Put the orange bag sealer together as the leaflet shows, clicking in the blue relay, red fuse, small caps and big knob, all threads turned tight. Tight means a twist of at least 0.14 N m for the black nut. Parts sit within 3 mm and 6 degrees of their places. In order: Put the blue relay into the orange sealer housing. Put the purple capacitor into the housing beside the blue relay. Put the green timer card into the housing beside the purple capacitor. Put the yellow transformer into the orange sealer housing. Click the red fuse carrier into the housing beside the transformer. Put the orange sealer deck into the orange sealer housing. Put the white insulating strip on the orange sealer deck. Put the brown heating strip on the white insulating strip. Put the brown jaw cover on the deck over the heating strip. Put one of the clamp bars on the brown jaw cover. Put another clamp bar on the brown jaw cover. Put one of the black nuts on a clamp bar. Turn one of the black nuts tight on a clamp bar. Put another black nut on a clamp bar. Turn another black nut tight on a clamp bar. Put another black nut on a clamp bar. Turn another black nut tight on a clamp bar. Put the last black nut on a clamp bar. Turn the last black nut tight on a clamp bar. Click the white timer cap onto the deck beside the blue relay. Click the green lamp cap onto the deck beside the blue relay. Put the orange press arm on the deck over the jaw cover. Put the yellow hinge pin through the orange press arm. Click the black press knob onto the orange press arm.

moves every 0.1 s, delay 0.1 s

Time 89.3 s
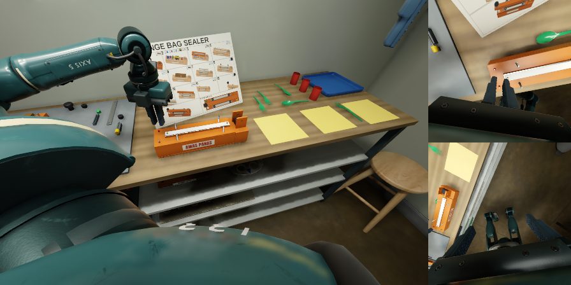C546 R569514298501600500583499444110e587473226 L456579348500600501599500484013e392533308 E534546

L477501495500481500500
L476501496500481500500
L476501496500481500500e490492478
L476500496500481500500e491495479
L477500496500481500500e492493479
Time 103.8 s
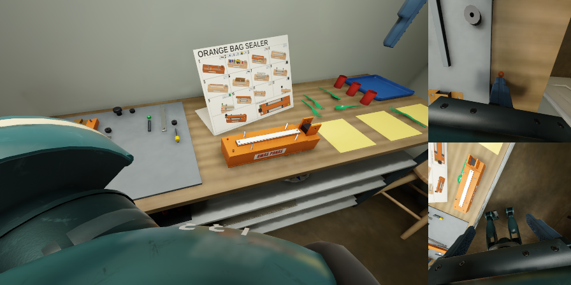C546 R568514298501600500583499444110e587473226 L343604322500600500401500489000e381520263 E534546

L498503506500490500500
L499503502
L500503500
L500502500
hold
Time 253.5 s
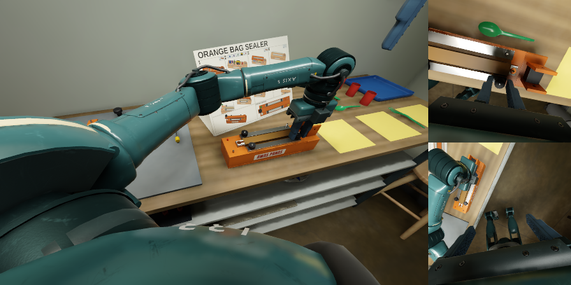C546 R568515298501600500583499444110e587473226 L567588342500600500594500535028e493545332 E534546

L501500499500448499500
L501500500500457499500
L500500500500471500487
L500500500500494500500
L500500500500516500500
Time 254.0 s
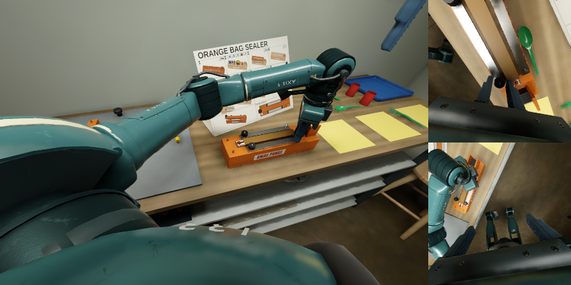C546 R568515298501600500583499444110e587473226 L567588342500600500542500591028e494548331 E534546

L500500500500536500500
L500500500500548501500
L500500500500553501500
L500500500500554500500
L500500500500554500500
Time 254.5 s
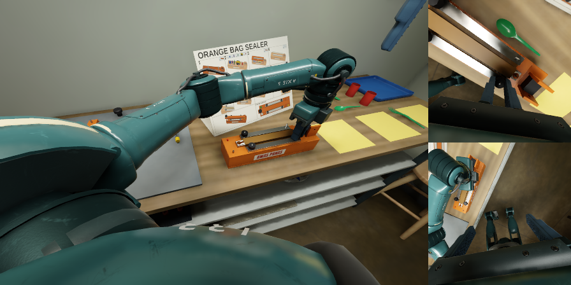C546 R569515298501600500583499444110e587473226 L567588342500600500586500551020e493546332 E534546

L500500500500554501500
L500500500500554501500
L500500500499554500500
L500500500499554500500
L500500500500554501500
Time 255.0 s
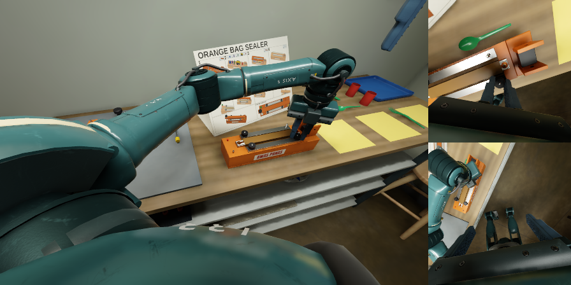C546 R569515298501600500583499444110e587473226 L567588342500600500590500457020e493544332 E534546

L500500500500554500500
L500500500500554500500
L500500500500554500500
L500500500500554501500
L500500500500554501500
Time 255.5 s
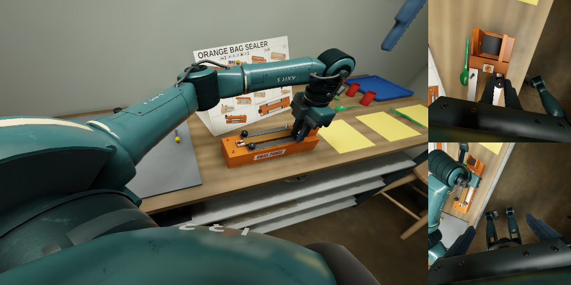C546 R569515298501600500583499444110e587473226 L567588342500600500514500401019e492542333 E534546

L500500500500554500500
L500500500499554500500
L500500500499554501500e501501499
L500500500500554501500
L500500500500554500500
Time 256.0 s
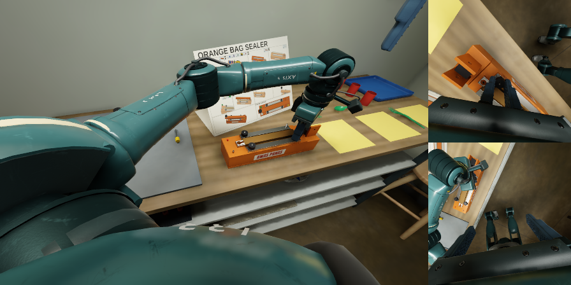C546 R569515298501600500583499444110e587473226 L567588342500600500425500433020e492541333 E534546

L500500499499554500500
L500500499500553501500
L500500499500554501500
L500500499499554501500
L500500499499554501500
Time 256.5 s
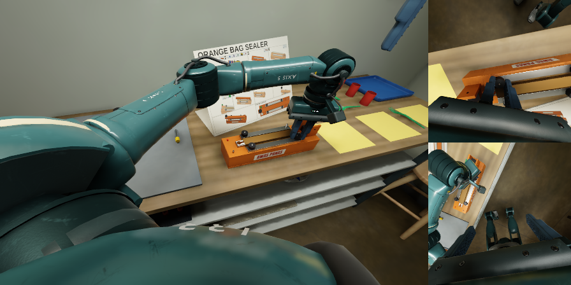C546 R569515298501600500583499444110e587473226 L567588342500600501401500515020e492540333 E534546

L500500500500552501500
L500500500500543500500
L500500500500532500500
L500500500500517500500
L500500500500506500500
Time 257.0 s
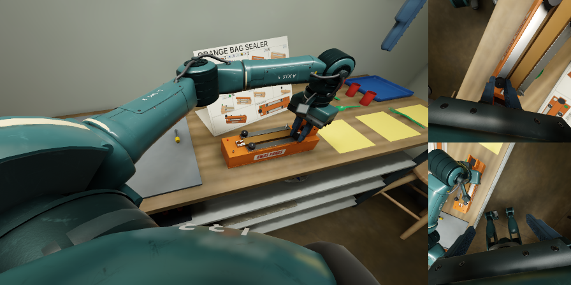C546 R568515298501600500583499444110e587473226 L567588342500600500452500588019e492539333 E534546

hold
hold
L500500500500489500510
L500500500500476500509
L500500500500462500500
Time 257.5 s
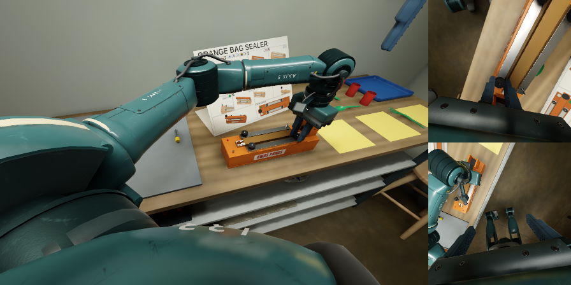C546 R568515298501600500583499444110e587473226 L567588342500600500452500588021e492539333 E534546

L500500500500453500500
L499500500500448500500
L499500500500446500500
L500500500500445500500
L500500500500446500500
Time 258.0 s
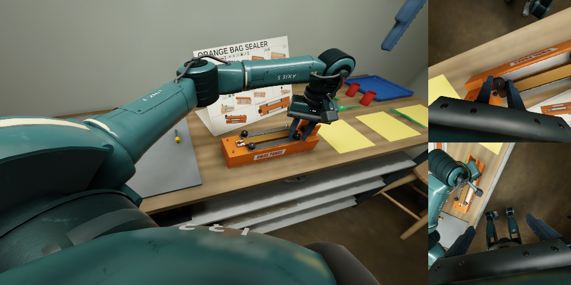C546 R569515298501600500583499444110e587473226 L567588342500600500403500523028e492539333 E534546

L500500500501446500500e500507499
L500500500501446500500
L500500499500446499500
L500500500500446499500
L500500500500446500500
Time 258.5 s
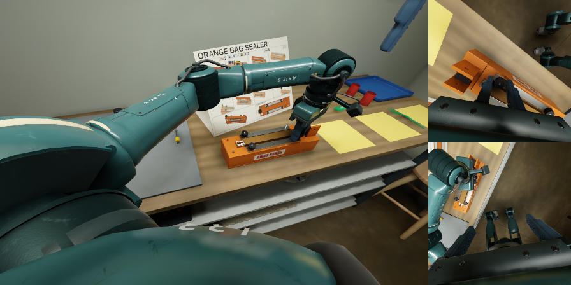C546 R568515298501600500583499444110e587473226 L567588342500600500427500432028e493542333 E534546

L500500500500446500500
L500500500500446500500
L500500501501447500500
L500500500501447500500
L500500500500446500500
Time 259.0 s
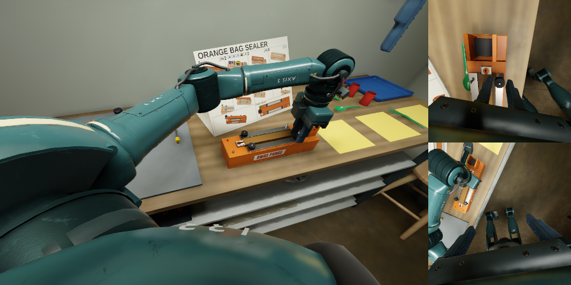C546 R569515298501600500583499444110e587473226 L567588342500600500516500401028e493543332 E534546

L500500500500446499500
L500500500500446500500
L500500500500446500500
L500500500500446500500
L500500500501446500500
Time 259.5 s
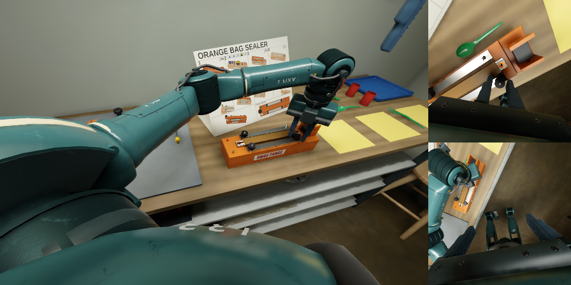C546 R569515298501600500583499444110e587473226 L567588342500600500591500458028e493544332 E534546

L500500500501446500500
L501500500500446500500
L500500500500446500500
L500500500500446500500
L500500499500448499500
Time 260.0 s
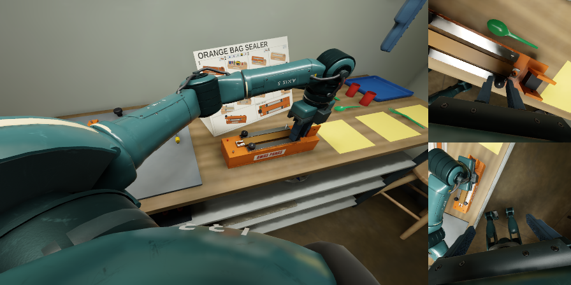C546 R569515298501600500583499444110e587473226 L567588342500600500585500552028e493546332 E534546

L500500500500457500500
L500500500500470500487
L500500500500494500500
L500500500500517500500
L500500500500536500500
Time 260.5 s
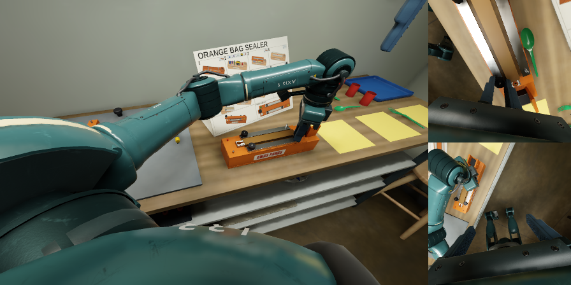C546 R568515298501600500583499444110e587473226 L567588342500600500540500592020e493547331 E534546

L500500500500548500500
L500500500500553500500
L500500500500554500500
L500500500500554500500
L500500500500554501500
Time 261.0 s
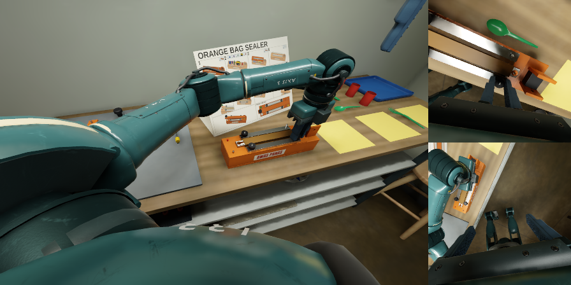C546 R569515298501600500583499444110e587473226 L567588342500600500594500534020e493545332 E534546

L500500500500554501500
L500500500500554500500
L500500500500554500500
L500500500500554500500e501502500
L500500500500554500500
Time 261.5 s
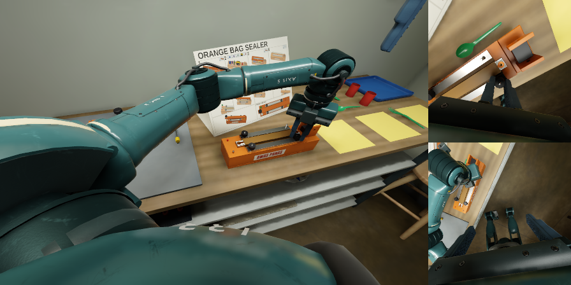C546 R569515298501600500583499444110e587473226 L567588342500600500580500440020e493543332 E534546

L500500500500554500500
L500500500500554500500
L500500500500554500500
L500500500500554501500
L500500500500554501500
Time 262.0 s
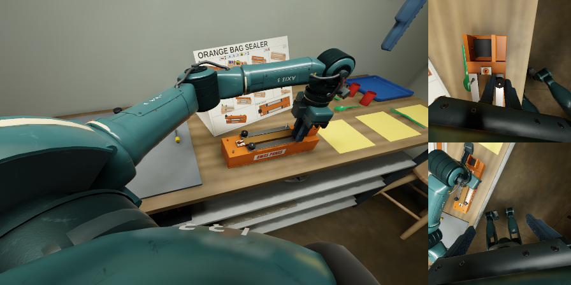C546 R568515298501600500583499444110e587473226 L567588342500600500495500400020e492542333 E534546

L500500500499554501500
L500500500499554500500
L500500500499554500500
L500500500500554500500
L500500500500554500500
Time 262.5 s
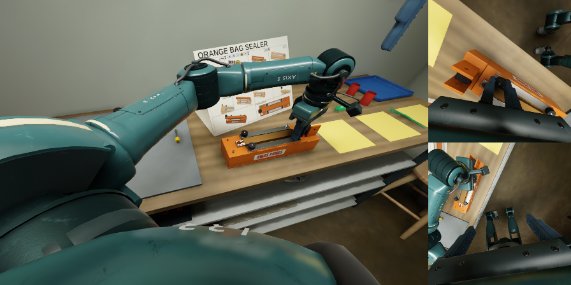C546 R568515298501600500583499444110e587473226 L567588342500600500414500449020e492541333 E534546

L500500500500554500500
L500500500500555501500
L500500500500554501500
L500500500500554500500
L500500500500552500500
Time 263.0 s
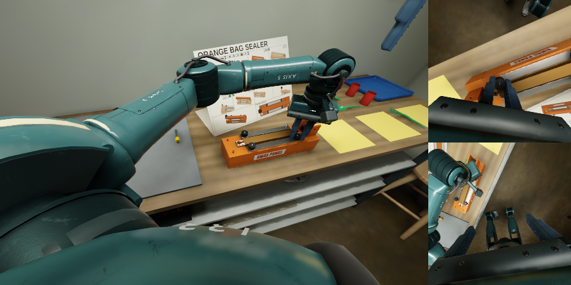C546 R568515298501600500583499444110e587473226 L567588342500600500410500543020e492539333 E534546

L500500500500543501500
L500500500500532501500
L500500500500517500500
L500500500500506500500
hold
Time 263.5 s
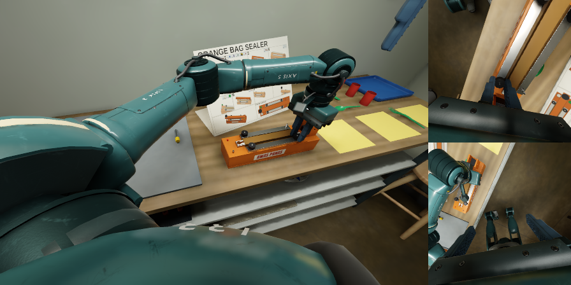C546 R569515298501600500583499444110e587473226 L567588342500600500457500590020e492539333 E534546

hold
L500500500500489500510
L500500500500476500509
L500500500500462500500
L500500500500452500500
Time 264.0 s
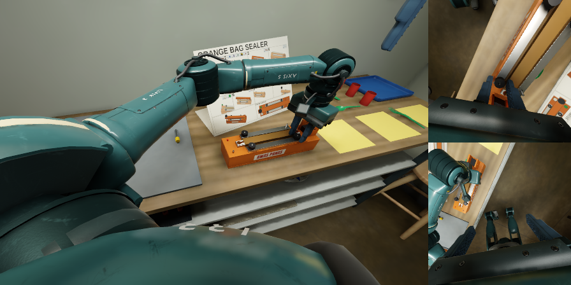C546 R569515298501600500583499444110e587473226 L567588342500600500443500582030e492539333 E534546

L500500500500448500500
L500500500500446500500
L500500499501446500500e500506499
L499500500501446500500
L500500500500447499500
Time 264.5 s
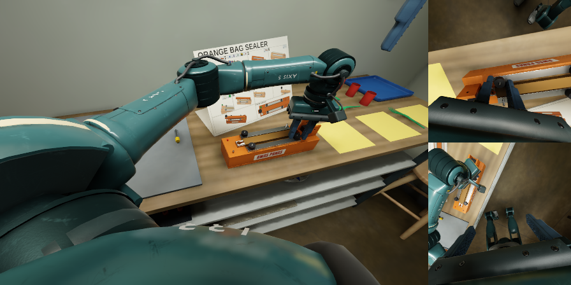C546 R568515298501600500583499444110e587473226 L567588342500600500400500504029e493540333 E534546

L500500500500446499500
L500500500500446500500
L500500500500446500500
L500500500500446500500
L500500500500446500500
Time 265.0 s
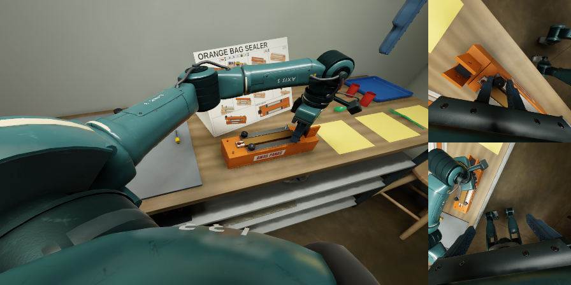C546 R569516298501600500583499444110e587473226 L567589342500600500433500425029e493542333 E534546

L500500500501446500500
L500500500501446500500
L500500500500446500500
L500500500500446499500
L500500500501446500500
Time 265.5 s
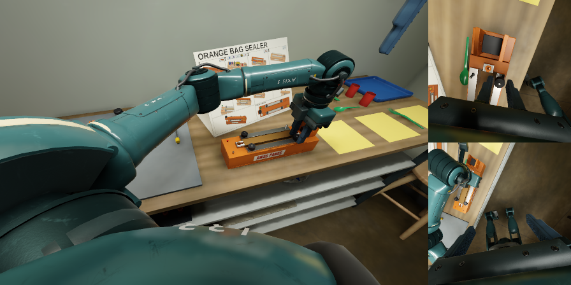C546 R569516298501600500583499444110e587473226 L567589342500600500535500406029e493544332 E534546

L500500500501446500500
L500500500500446500500
L500500500500446499500
L500500500500446500500
L500500500500446500500
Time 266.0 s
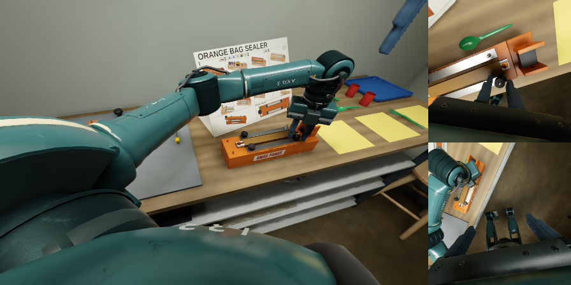C546 R569516298501600500583499444110e587473226 L567589342500600500597500477029e493545332 E534546

L500500500500446500500
L500500500500446500500
L500500500500446500500
L500500500501448500500
L500500499501457500500
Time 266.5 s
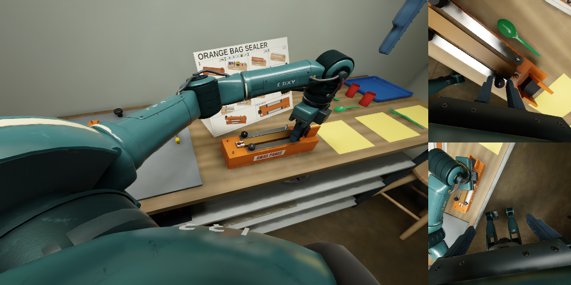C546 R569516298501600500583499444110e587473226 L567589342500600500573500568029e493547332 E534546

L501500499500471500487
L500500500500494500500
L500500501500517500500
L499500500500536500500
L500500500500548500500
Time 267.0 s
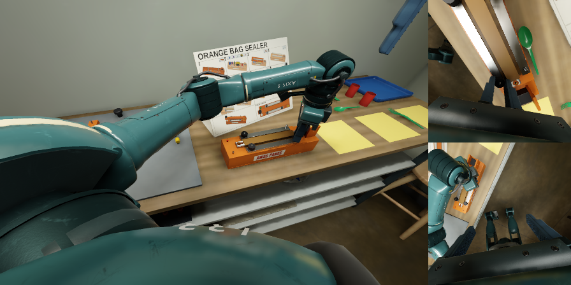C546 R569516298501600500583499444110e587473226 L567589342500600500548500588020e494547331 E534546

L500500500500553500500
L500500500499554500500
L500500500500554501500
L500500500500554501500
L500500500500554500500e501499501
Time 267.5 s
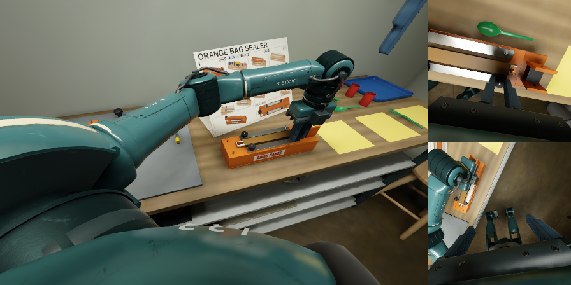C546 R569516298501600500583499444110e587473226 L567589342500600500599500515020e493545332 E534546

L500500500500554500500
L500500500500554500500
L500500500500554500500
L500500500500554501500
L500500500500554501500
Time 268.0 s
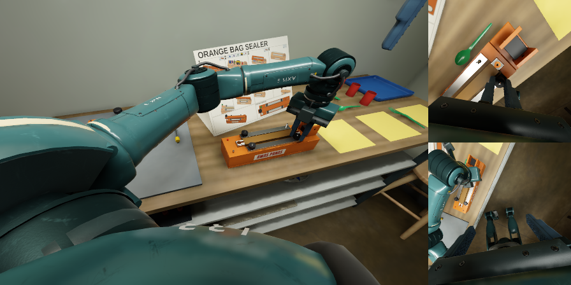C546 R568515298501600500583499444110e587473226 L567588342500600500567500426020e493543333 E534546

L500500500500554500500
L500500500499554500500
L500500500499554500500
L500500500500554500500
L500500500500554500500
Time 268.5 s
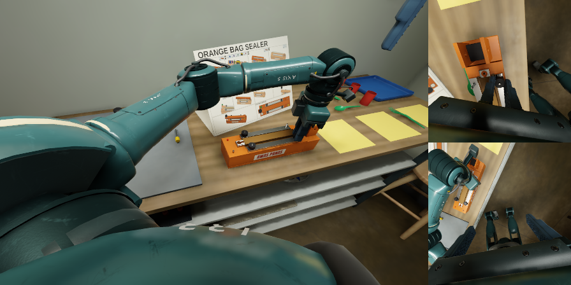C546 R568515298501600500583499444110e587473226 L567588342500600500475500403020e492541333 E534546

L500500500500554501500
L500500500500554501500
L500500500500554501500
L500500499499554500500
L500500499499554501500
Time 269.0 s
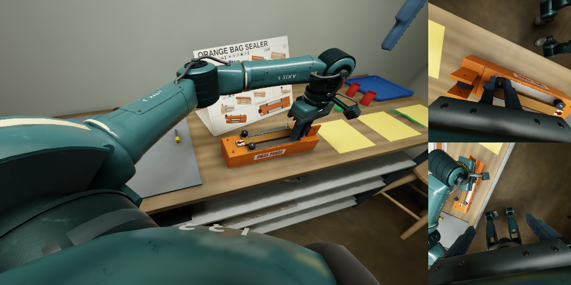C546 R569515298501600500583499444110e587473226 L567588342500600501406500467020e492540333 E534546

L500500499500554501500
L500500499500554500500
L500500499500554500500
L500500499500552501500
L500500500500543501500
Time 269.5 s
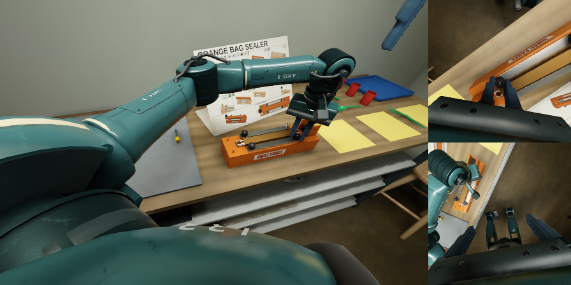C546 R569515298501600500583499444110e587473226 L567588342500600500420500560020e492539333 E534546

L500500500500532501500
L500500500500517500500
hold
hold
L499500500500489500510
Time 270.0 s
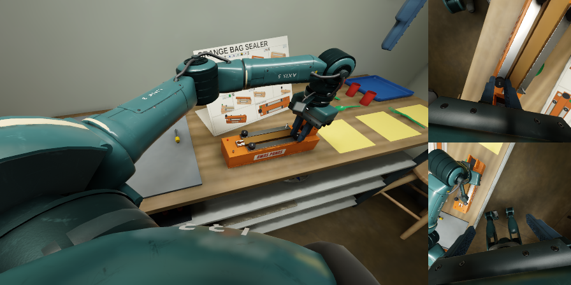C546 R569515298501600500583499444110e587473226 L567588342500600500457500590020e492538333 E534546

L499500500500476500509
L500500500500463500500
L500500500500453500500e502506499
L500500500500447500500
L500500500500446500500
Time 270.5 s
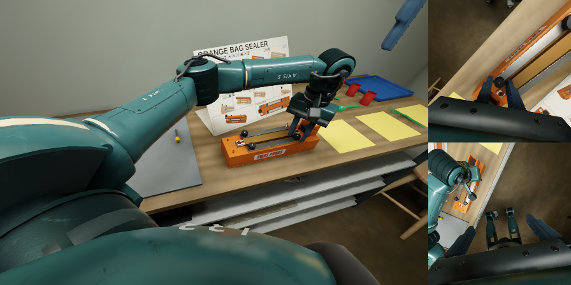C546 R568515298501600500583499444110e587472226 L567588342500600500425500566029e492539333 E534546

L500500500500446500500
L500500500500446500500
L500500500501446499500
L500500500501447499500
L500500500500446500500
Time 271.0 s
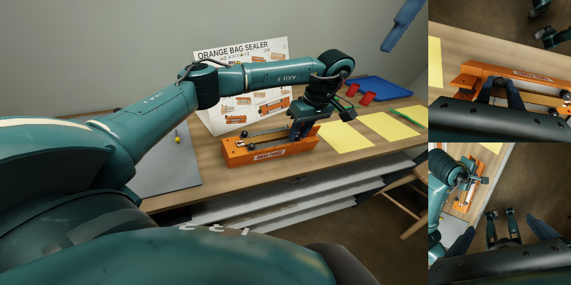C546 R569515298501600500583499444110e587473226 L567588342500600500406500465029e492541333 E534546

L500500500500446500500
L500500500500446500500
L500500500500446500500
L500500500500446500500
L500500499501446500500
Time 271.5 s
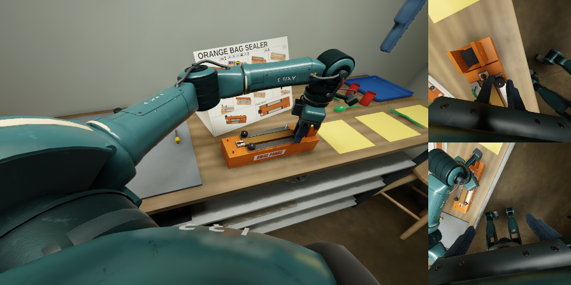C546 R569515298501600500583499444110e587473226 L567588342500600500477500403029e493542333 E534546

L500500500501447500500
L500500500500447499500
L500500500500446499500
L500500500500446500500
L500500500500446500500
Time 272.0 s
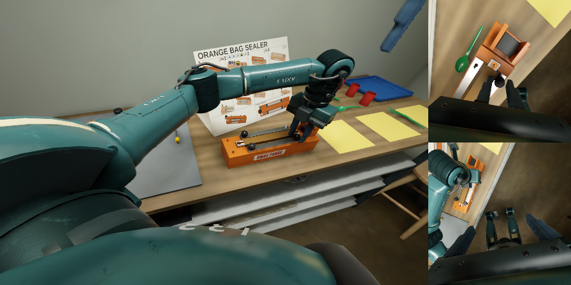C546 R569515298501600500583499444110e587473226 L567588342500600500568500427029e492543333 E534546

L500500500500446500500
L500500500500446500500
L500500500500446500500
L500500500500446500500
L500500500500447500500
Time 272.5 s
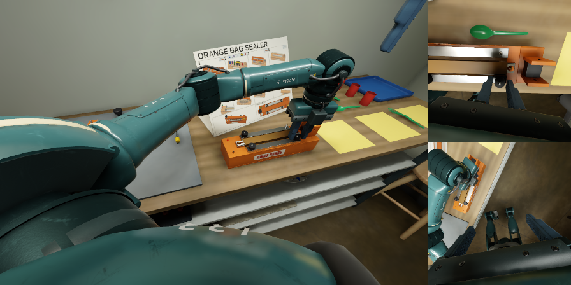C546 R569515298501600500583499444110e587473226 L567588342500600500600500506029e493545332 E534546

L500500500501447500500
L500500500501448500500
L500500500500457500500e502507498
L500500500500470500487
L500501500500494500500
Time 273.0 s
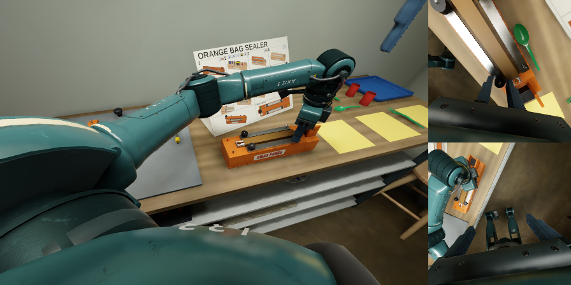C546 R569515298501600500583499444110e587473226 L567588342500600500547500588029e493547332 E534546

L500500500500517500500
L500500500500536500500
L500500500500548500500
L500500500499553500500
L500500500500554501500
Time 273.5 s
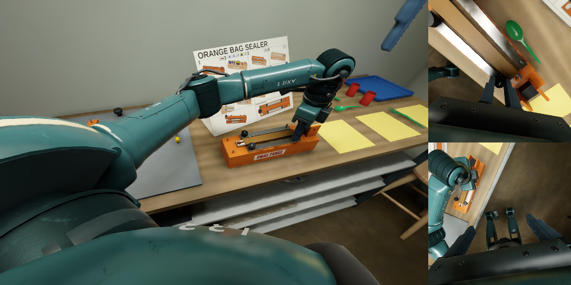C546 R568515298501600500583499444110e587473226 L567588342500600500574500567020e493546332 E534546

L500500500500554501500
L500500500500554500500
L500500500500554500500
L500500500500554500500
L500500500500554501500
